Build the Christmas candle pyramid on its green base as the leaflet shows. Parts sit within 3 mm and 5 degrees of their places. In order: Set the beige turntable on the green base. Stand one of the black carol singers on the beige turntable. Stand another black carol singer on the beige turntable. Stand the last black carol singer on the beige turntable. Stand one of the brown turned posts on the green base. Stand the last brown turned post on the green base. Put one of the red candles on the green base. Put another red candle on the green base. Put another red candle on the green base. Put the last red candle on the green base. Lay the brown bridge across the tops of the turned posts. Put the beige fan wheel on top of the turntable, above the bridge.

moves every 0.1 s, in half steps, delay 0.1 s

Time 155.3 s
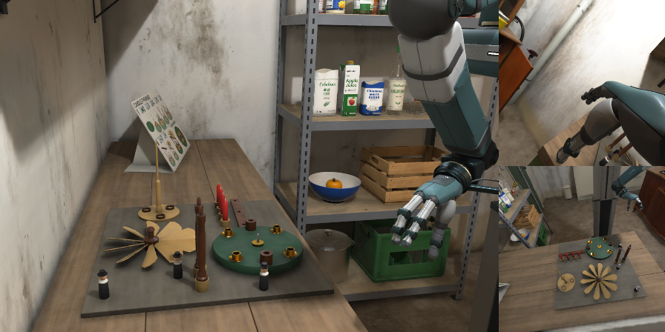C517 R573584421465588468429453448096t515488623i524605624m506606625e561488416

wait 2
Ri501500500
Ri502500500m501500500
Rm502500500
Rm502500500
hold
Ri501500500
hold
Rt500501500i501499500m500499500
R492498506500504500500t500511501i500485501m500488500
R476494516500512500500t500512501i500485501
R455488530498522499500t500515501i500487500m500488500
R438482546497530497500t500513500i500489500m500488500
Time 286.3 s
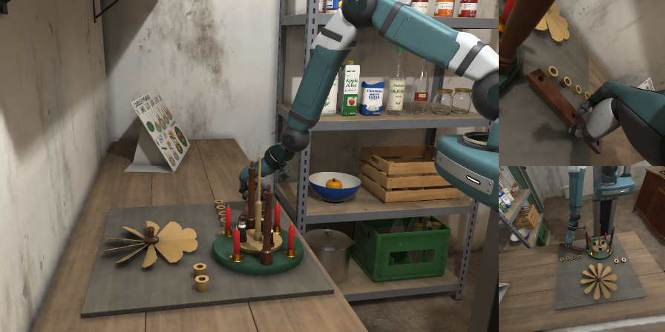C517 R506614549504597526404497526013t515525624i515563625m506544570e564484510

R504506516500502500500
R508514530501504498500
R515522532503500497500
R521526521507494496500
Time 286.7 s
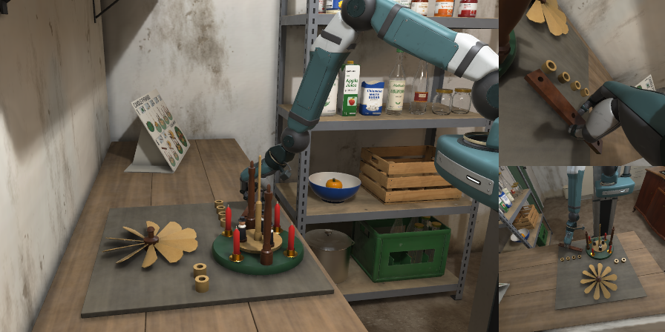C517 R507616553506596526404498528013t515525624i515563625m506544570e564485512

R534518504516486494500
R547508489523480494500
R556500481526476495500
R559502476528476496500
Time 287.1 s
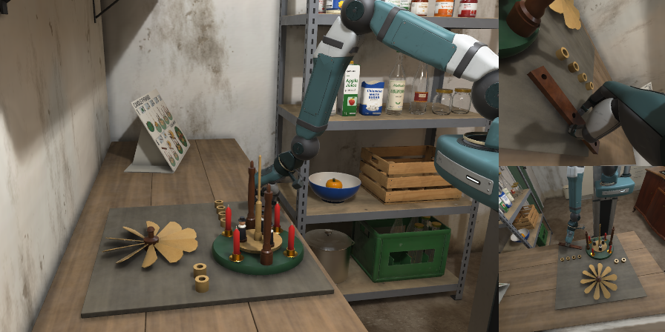C517 R514619553505592538401499517013t515525624i515563625m506544570e564487514

R559502476526480497500
R554498479524484497500
R537482488515490498500
R516470494
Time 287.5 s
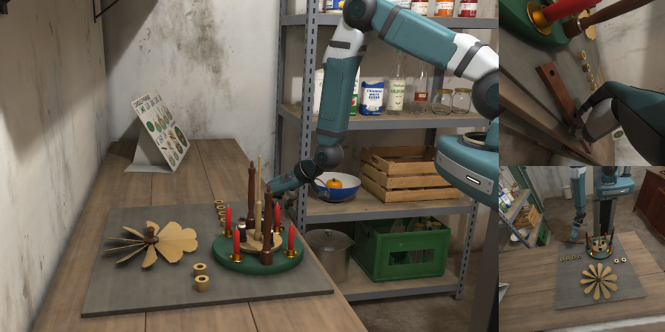C517 R526619549501584555400499503013t516525624i515563625m506544570e565486515

R502468501
R500478500
hold
R500496500
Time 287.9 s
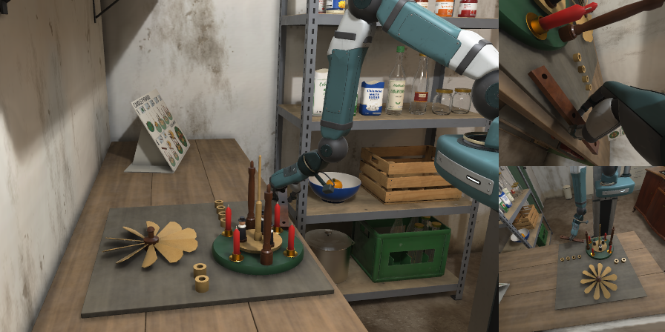C517 R527613549500583555400499502013t516525624i515563625m506544570e568481513

hold
hold
R502482494t499505499m500500499
R504462487500498500500
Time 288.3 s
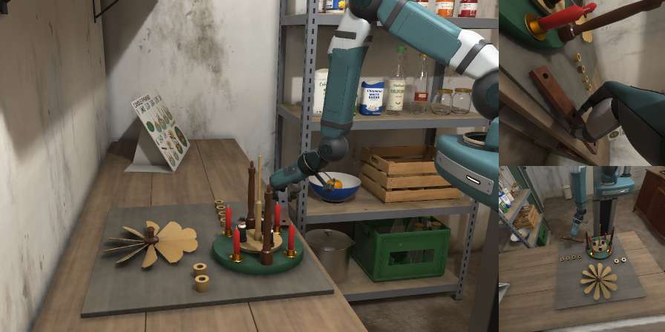C517 R527613549500583555400499503013t516525624i515563625m506544570e568480513

R507440469500496500500
R508426452498494499500
R506418439496492499500
R504418432496490499500
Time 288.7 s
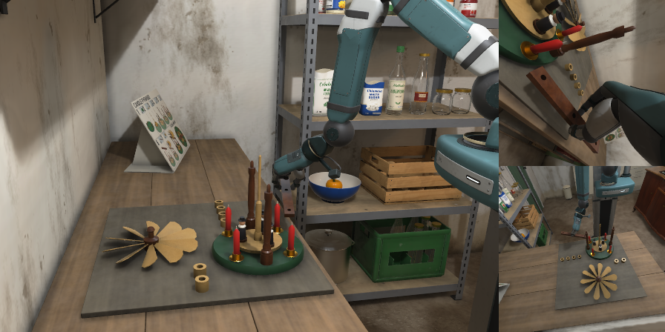C517 R528600542498584555400499499013t515525624i515563625m506544569e573470507

R499420429494490498500
R491422426492488498500
R483424424490488499500
R479426423490490499500
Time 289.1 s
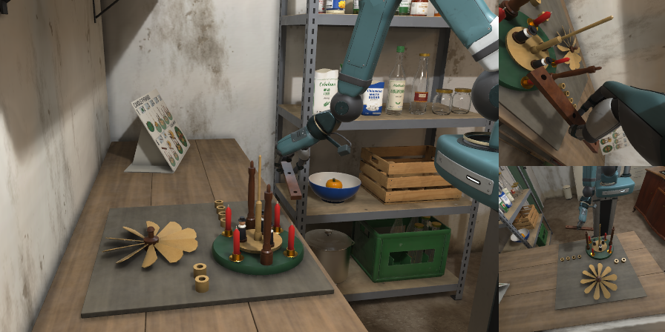C517 R527583527495586551400500491013t515525624i515563625m506544569e583455493

R473428423488490498500
R465430423489490497500
R456434424487490496500
R450438424487492496500
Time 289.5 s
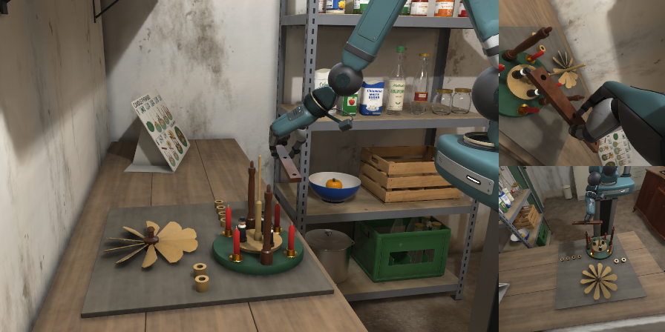C517 R521569511493590544401500484013t514525624i515563625m506544569e596446481

R447446427485494495500
R445456433487496496500
R451474448488498498500
R462490461491498502500
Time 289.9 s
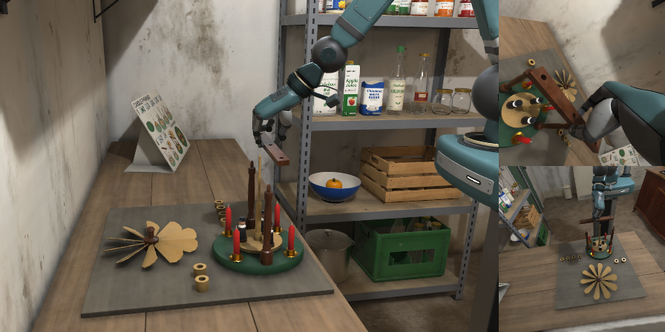C517 R511559498494594535402501480013t514525624i515563625m506544569e601444475

R476502476495500503500
R488508486497500503500
hold
hold
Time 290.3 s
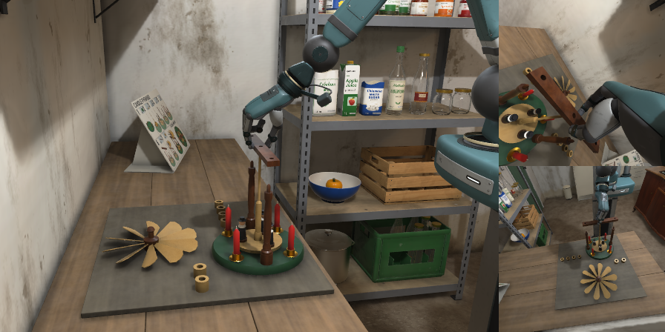C517 R507559493493595531402499480013t514525624i515563625m506544569e598445474

hold
R500502500498502501500
R500502500498504501500
R499502502496504501500t502505499
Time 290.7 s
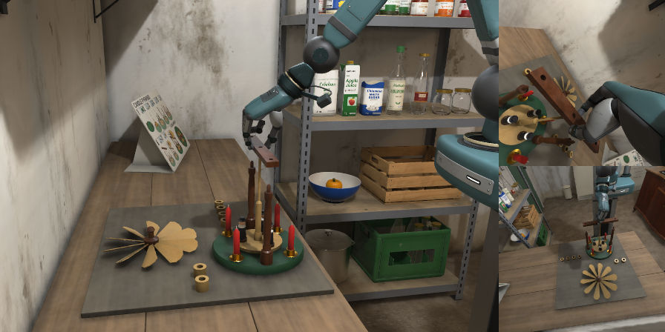C517 R507559493492595531402498481013t514525624i515563625m506544569e598445474

R499502502496504501500
R500506500
R500510500
R500520500500500500500
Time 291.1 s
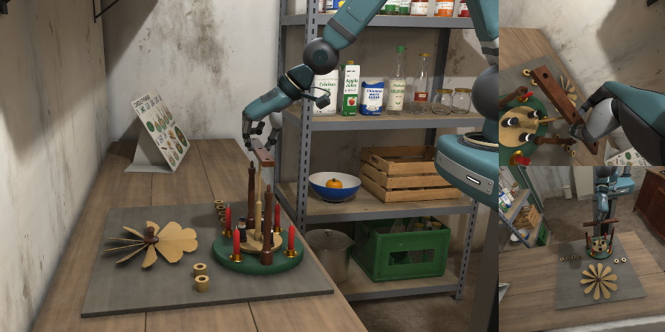C517 R506560493493595529401498483013t516526624i515563625m506544569e597445475

R500528500
R500534500
R500534500
R500532500t499505499
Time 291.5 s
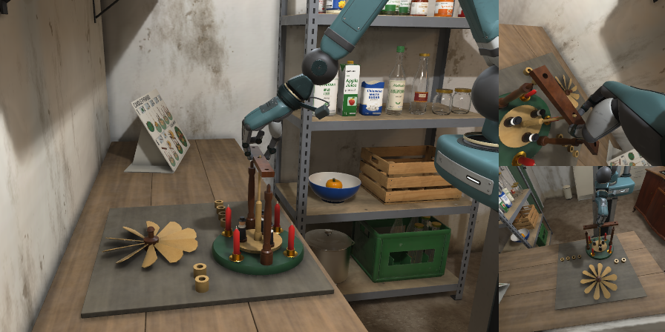C517 R506566493493595529401498483013t516526624i515563625m506544569e593447475

R502528501
R500526500
R500524500
R500522500
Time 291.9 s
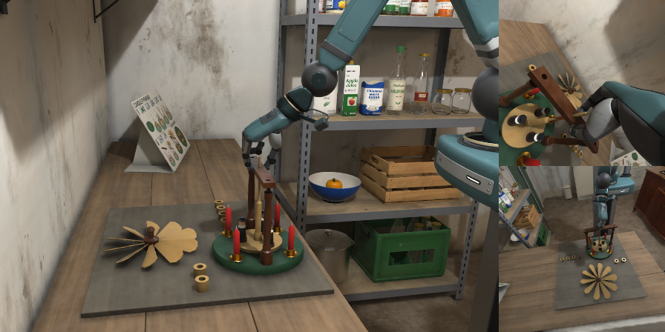C517 R506572493493595529401498483013t515526624i515563625m506544569e588449476

R500518500
hold
hold
hold
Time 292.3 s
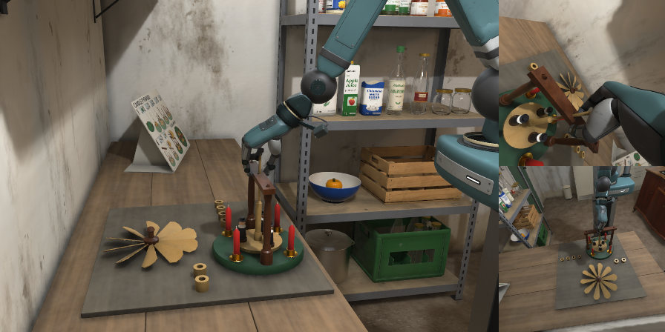C517 R506575493493595529401498483012t515526624i515563625m506544569e585451477

Rt501504500i501496500
Rt500501500i500499500
Rt500499500i500501500
Rt500497500i500503500
Rt500495500i500505500
hold
Rt500500499
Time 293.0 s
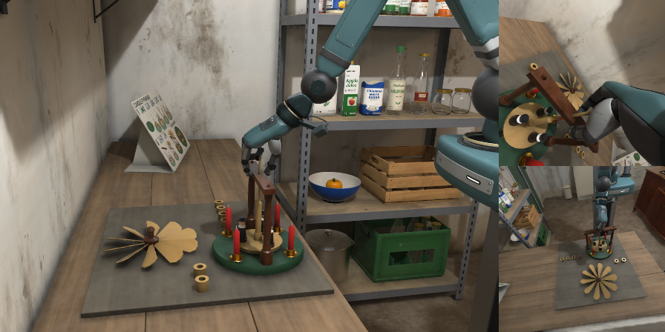C517 R506575493493595529401498483017t515523624i515566626m506544569e585451477

Rt500502500
Rt500502500
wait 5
R500498500t500497500i500505500m500500501
R500482500m500500502
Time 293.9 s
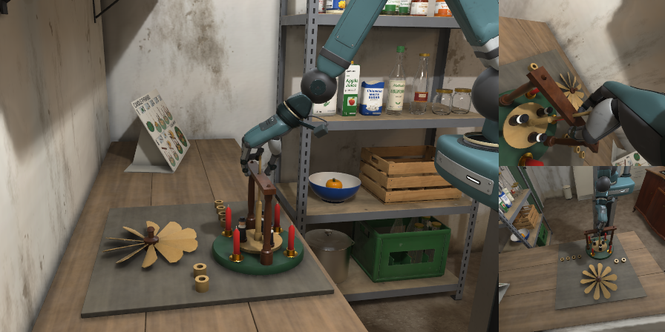C517 R506575493493595529401498483018t515523624i515569626m506544569e585451477

R497466503t500501500i500502499m500499503
R477462520504498495500m500500504
R452472536505498489500
R422498537502498488500t500501500
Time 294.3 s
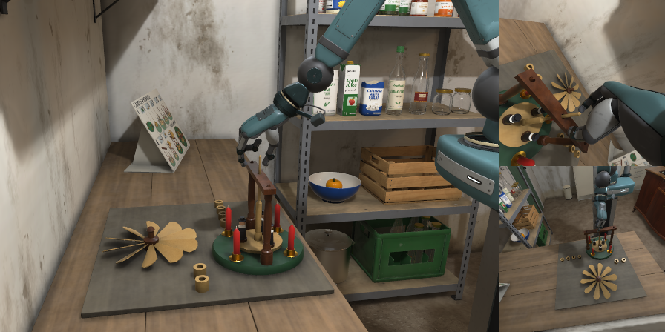C517 R504569496495595530402500482020t515523624i515571625m506543573e588449477

R406522528498500491500
R402538514497502495500m500500501
R403544504495502496500
R403548496494504498500
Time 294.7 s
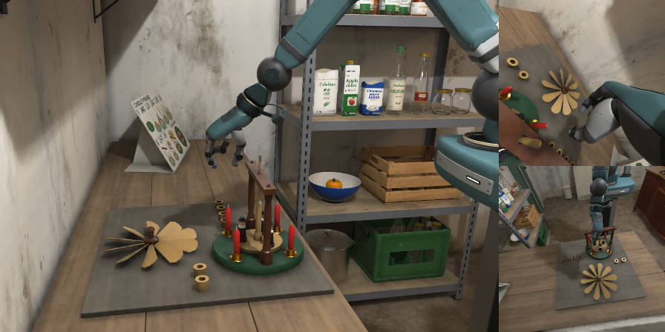C517 R485574501501596529402506483019t515523624i515571625m506543574e576457480

R403552489494504500500
R407556484493506502500
R407558482493506504500
R410560481493506504500
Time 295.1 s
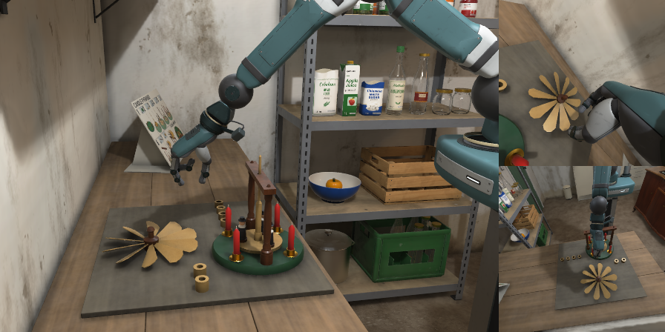C517 R466584499503597524401507486019t515523624i515571625m506543574e560472481

R415564478493506504500
R423566479492506506500
R434566482493506508500
R454558486496504507500
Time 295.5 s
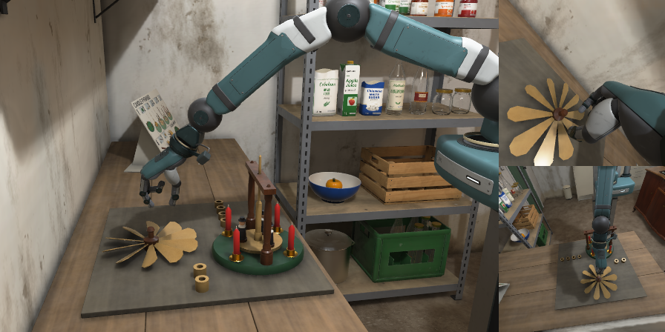C517 R449597495502598519401504490019t515523624i515571625m506543574e549491481

R473548492498502506500
R487532494498502506500
R494520498
R496508499
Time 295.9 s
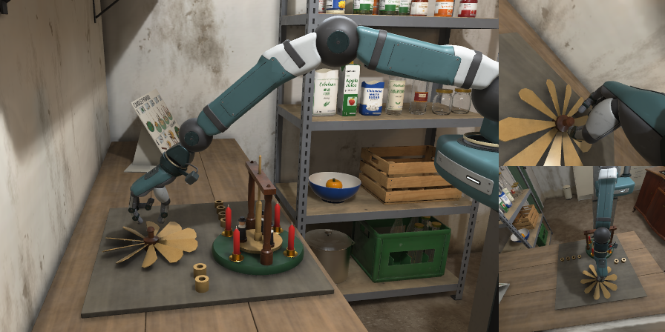C517 R444606493499599517400501492019t515523624i515571625m506543574e544503480

R500504500
hold
hold
R499518502t500503500i499496500
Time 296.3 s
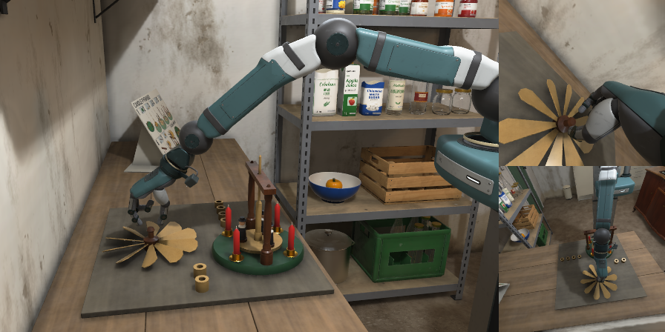C517 R443607493499599517400500492019t515523624i515571625m506543574e544504480

R499536504t500505500
R501540504i500496500
R499528502t500501500i501500500
R500514500t501502500i501497500m500500498
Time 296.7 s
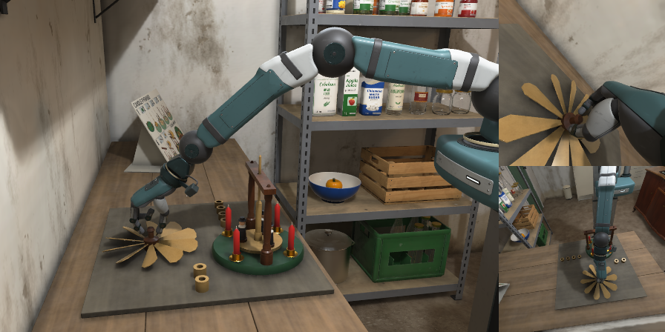C517 R443613494499599517400500492013t515527624i515568625m506543574e543508481

Rt500501500i500498500m500501500
Rt500503500m500500499
Rt500504500i500497500m500500501
Rt500504500i500496500
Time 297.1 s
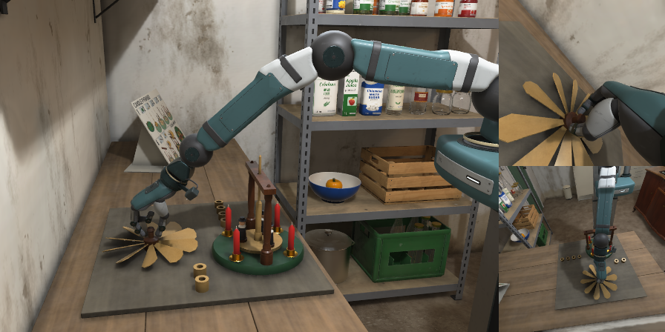C517 R443615494499598517400500492011t515529624i515566625m507544573e543510481

Rt500504500
Rt500504500i500496500
Rt500504500i500496500
Rt500504500i500496500
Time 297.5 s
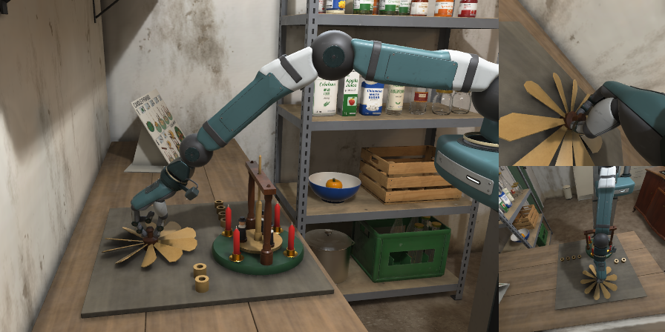C517 R443615494499598517400500492004t515533625i516562625m507543574e543510481

Rt500502499i500499499
Rt500503499i500498499m500500498
Rt500505499i501496499m500500497
hold
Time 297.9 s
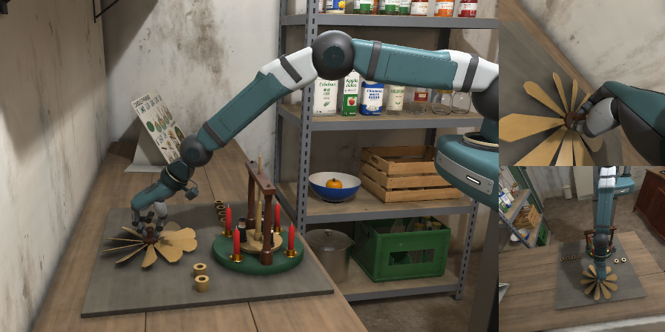C517 R443615494499598517400500492003t515534624i515561625m507544573e543510481

Rm500500497
hold
hold
R500480500
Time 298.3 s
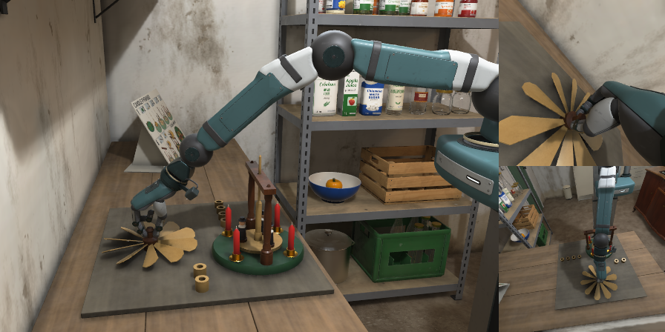C517 R443615494499598517400500492003t515534625i516561626m507544570e543510481

R502456501
R504426499501500498500
R511404497500500494500
R518392495498500491500
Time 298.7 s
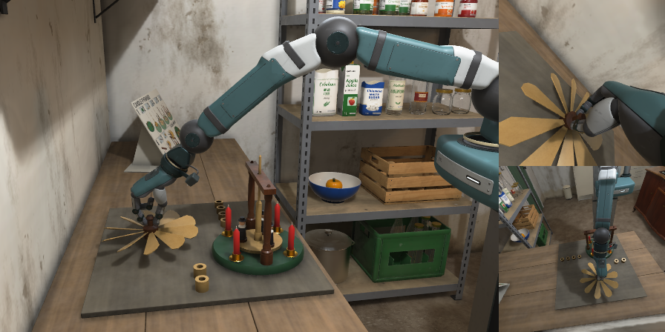C517 R444604494499598517400501492003t515534625i516561626m507544570e544503481

R527392494500500487500
R538394493498498485500
R547398491498500485500
R557404492498500487500
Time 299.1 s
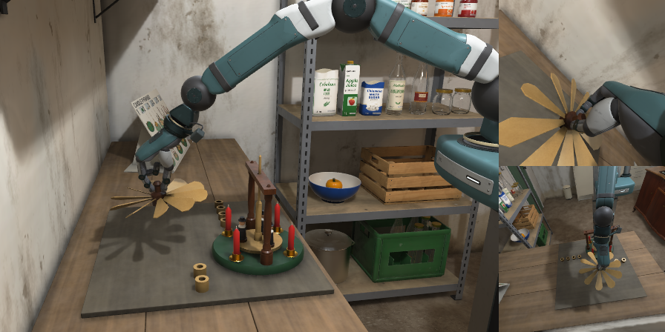C517 R451582492507598516401509491003t515534625i516561626m507544570e550487479

R565408492498500487500
R575416493
R583424494498502493500
R592434494
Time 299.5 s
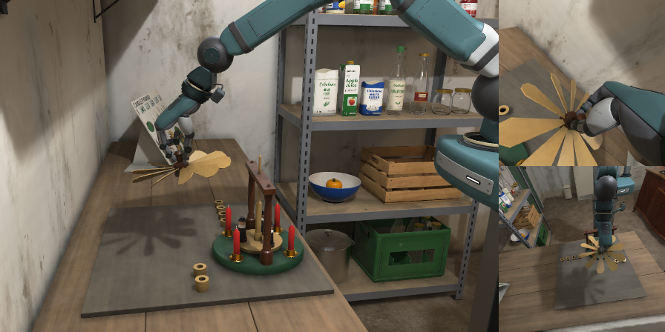C517 R465564491514598516402515491003t515534625i516561626m507544570e562470478

R597442496500504500500
R603454498501504504500
R609464499502504509500
R608476501500506513500
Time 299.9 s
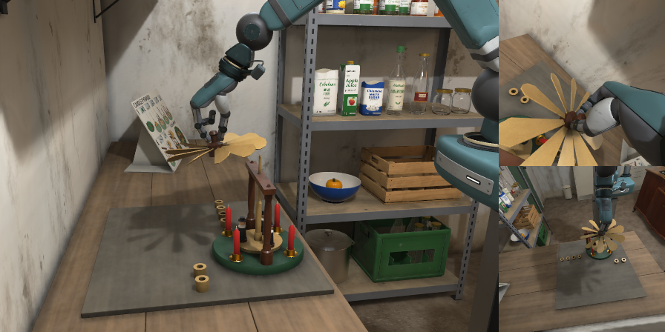C517 R485553490512598515401513493003t515534625i516561626m507544570e579454476

R604486502502506515500
R582496504502504513500
R560502503503502511500
R537508503502500507500
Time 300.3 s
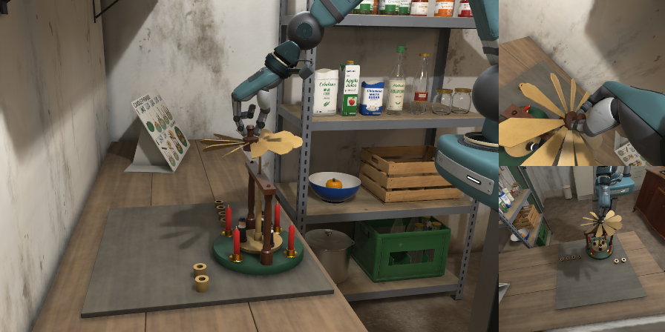C517 R504551490502599516400502497003t515534625i516561626m507544570e599444474

R522508503501500502500
R510506503
R501502502500500500500t502504499i500496499
hold
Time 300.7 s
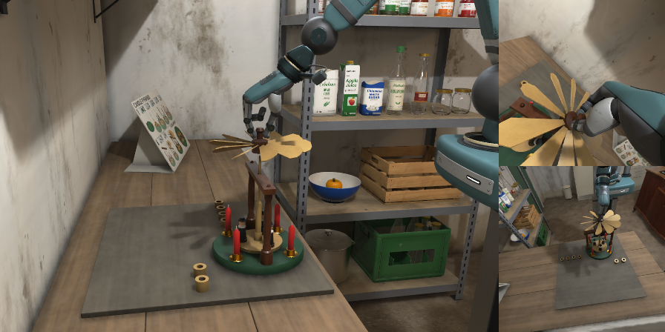C517 R508552490499599517400500497003t515534625i516561626m507544570e603443473

hold
R502502499
R505504497501500502500
R505506497
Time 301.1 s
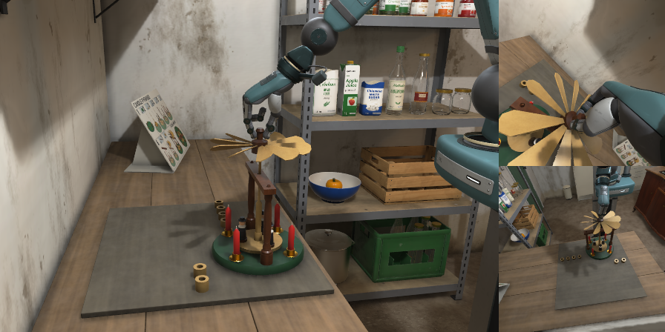C517 R508552490499599517400500497003t516534625i515561626m507544570e603443473

R502508499
R500518500500500500500
R500526500t499504498
R500526500
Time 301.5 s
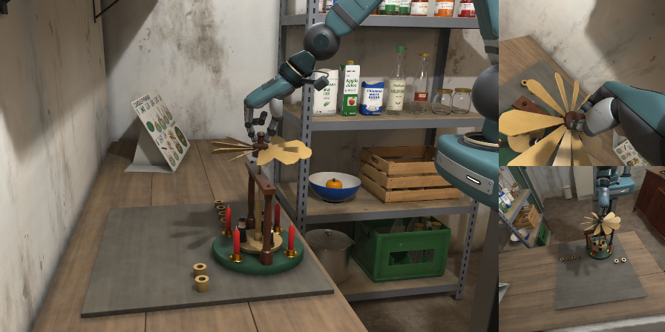C517 R508555490498598518400499497003t516534625i515561626m507544570e602443473

R500520500
R500512500
hold
R500500500
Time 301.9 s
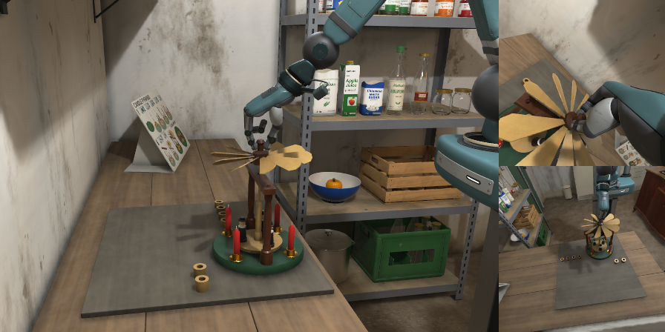C517 R508559490498598517400499497003t515534624i515561626m507544570e599444474

hold
hold
R500500500501500502500
R502500501501500504500
R502500501500500506500
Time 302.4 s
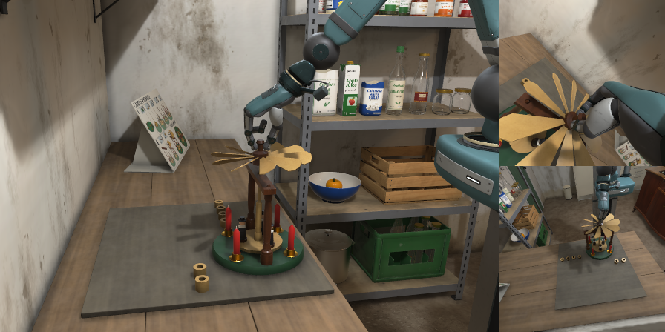C517 R508559490497598518400498496003t515534624i515561626m507544570e599444474

R502500501503500505500
R501500498507492504500
R501500498514482502500
R501500496518478501500
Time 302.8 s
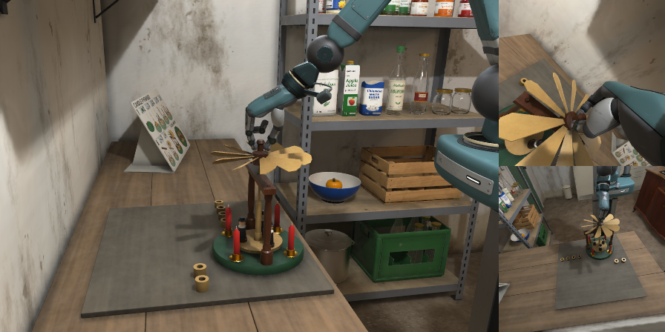C517 R508559490493598521400494493003t515534624i515561626m507544570e600444474

R503500497518478501500
R503500497518480503500
R501500498515482505500
R500500500504496501500
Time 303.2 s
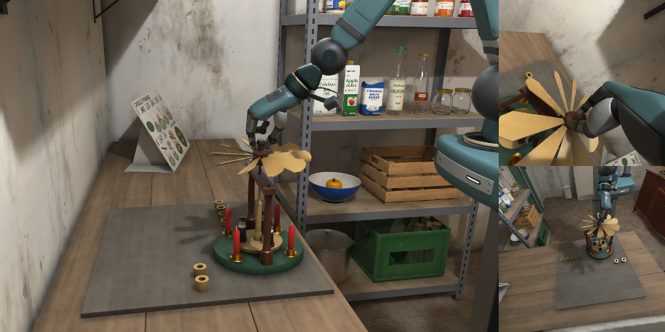C517 R508559490487594532403495477003t515534624i515561626m507544570e600444473

R499500502489512497500
R499500502480522496500
R497498503480522496500
R499498502488514498500
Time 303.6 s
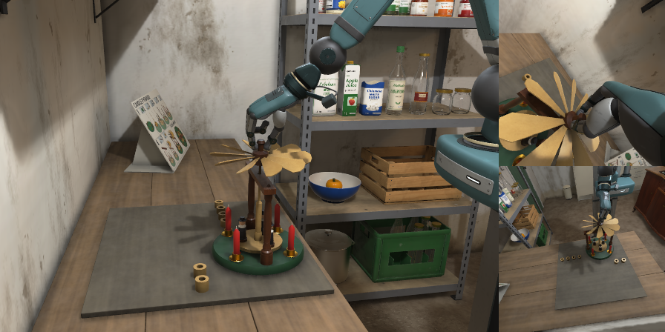C517 R508559490491596526401495485003t515534624i515561626m507544570e600444473

hold
hold
hold
Rt500502500i500498500
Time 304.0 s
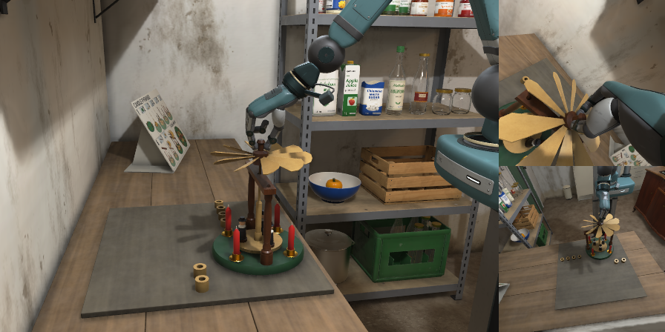C517 R508559490492597523401495490003t515534624i515561626m507544570e600444474

Rt499500500i500499500
R500500500t500498500i500502500
Rt500496500i500504500
hold
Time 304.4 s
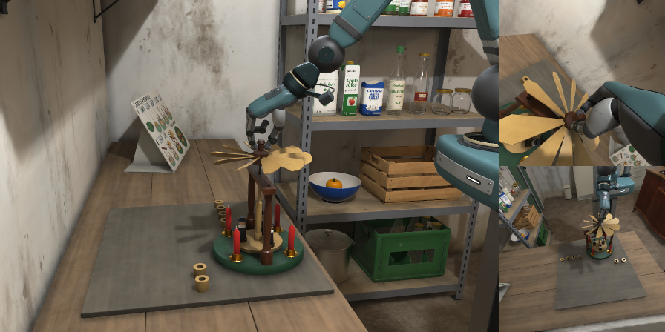C517 R508559490492597523401495490005t515533624i515562626m507544570e600444474

Rm500500501
Rt500498500m500500502
hold
Ri500500499m500500502
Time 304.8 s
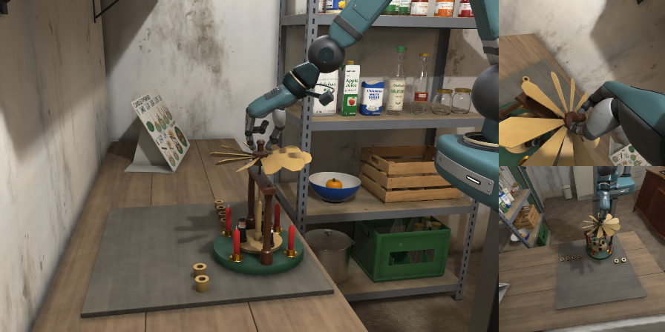C517 R508559490492597523401495490010t515530624i515565626m507543571e600444474

Rm500500502
R500490500t500498500i500501500m499500502
R500474500m499500502
R504458499t500495500i499504500
